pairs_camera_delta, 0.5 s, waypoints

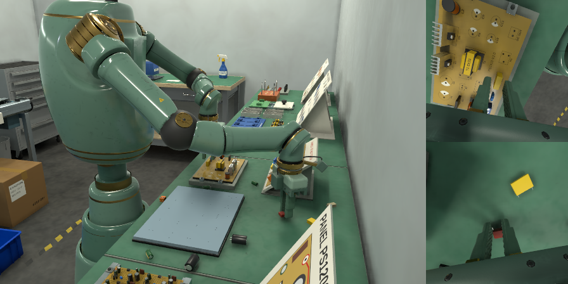R 201 188 947, 0 94 33, 28 32 -91, 17. L -16 49 1232, 0 94 33, -98 -7 20, 21. Base. Camera 1306, 0 -95 -32

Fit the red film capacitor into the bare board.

R: position x=-65 y=-49 z=+45 rotation rx=+14.7 ry=+31.6 rz=+17.2 grip=-5 | L: position x=+11 y=-5 z=-48 rotation rx=-18.4 ry=-42.7 rz=-8.0 | base forward=+0 left=+0 turn_left=+0.0
